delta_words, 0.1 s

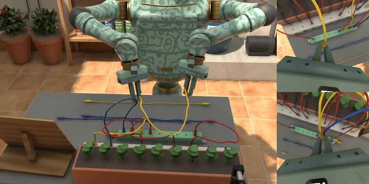R -32 755 1041, 13 95 -29, -91 0 -42, 12. L 175 767 1091, -20 94 -29, -82 0 58, 12. Base. Camera 993, -2 57 82, 100 3 0

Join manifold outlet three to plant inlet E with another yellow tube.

R right 22 down 16 near 17 tipnear 6 cw 7 tipright 2 close 11 L left 7 down 15 near 6 tipnear 5 ccw 1 tipleft 4 close 12 B500500500
